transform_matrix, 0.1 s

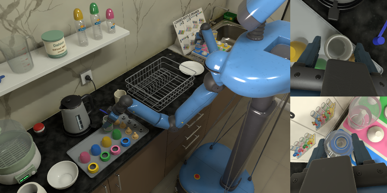R 635 -534 106, 37 -37 -85, -71 -71 0, 54. L 523 584 79, 49 28 -82, 50 -87 0, 74. Base. Camera -331 1143 1152, 52 -54 -66, -73 -69 -1
right matrix: 0.600 -0.709 0.371 0.635 -0.605 -0.705 -0.369 -0.534 0.523 -0.003 -0.852 0.106; gripper: 0.054
left matrix: 0.715 0.499 0.489 0.523 0.410 -0.867 0.285 0.584 0.566 -0.003 -0.824 0.079; gripper: 0.074
base: 0.000 0.000 0.000

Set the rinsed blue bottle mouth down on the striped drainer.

right matrix: 0.600 -0.709 0.371 0.635 -0.605 -0.705 -0.369 -0.534 0.524 -0.003 -0.852 0.106; gripper: 0.066
left matrix: 0.715 0.499 0.490 0.523 0.410 -0.867 0.285 0.584 0.566 -0.003 -0.824 0.079; gripper: 0.044
